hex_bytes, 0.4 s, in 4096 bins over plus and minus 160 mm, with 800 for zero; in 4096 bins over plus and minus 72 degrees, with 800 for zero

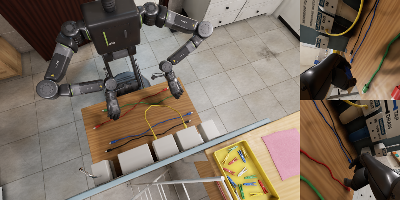R -211 967 286, -34 90 -29, 48 -10 -87, 20, tips 15 22 124, 15 72 125, 6 43 74, -10 41 66, -22 39 60. L 209 969 441, 48 88 -2, -15 10 98, 20, tips 15 -22 124, 15 -72 125, 6 -44 74, -9 -40 66, -22 -39 59. Base. Camera 1048, 2 93 38, 100 -2 0

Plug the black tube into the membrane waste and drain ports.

6E4B2FA0A88B79A869CB980080080080080080080080080080080080080080080088F47793D7637C4783C86800800800800800800800800800800800800800800800800800800
